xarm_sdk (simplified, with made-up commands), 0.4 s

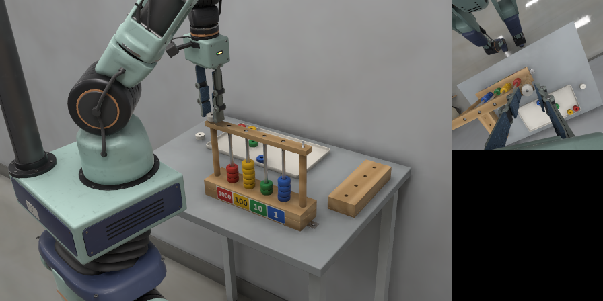R 357 127 226, 0 0 -100, 3 100 0, 37. Base. Camera -379 -819 781, 55 68 -49, 75 -66 -7
arm.set_servo_cartesian([357.2, 127.1, 225.7, -179.9, 0.0, 178.1])
arm.set_gripper_position(230)
base.move(0.0, 0.0, 0.0)

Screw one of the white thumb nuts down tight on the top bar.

arm.set_servo_cartesian([357.2, 127.2, 225.1, -179.9, 0.1, 210.1])
base.move(-0.1, -0.2, 0.0)
